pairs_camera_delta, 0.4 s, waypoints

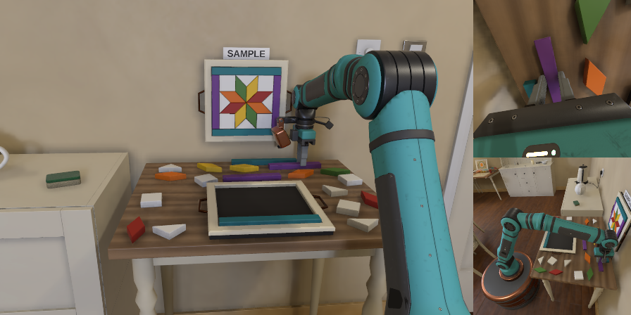R 229 12 1242, -1 95 31, 14 31 -94, 24. Base. Camera 424, 1 -95 -31

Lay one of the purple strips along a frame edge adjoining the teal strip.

position x=-2 y=-38 z=-31 rotation rx=-0.1 ry=+0.0 rz=-0.2 grip=-23
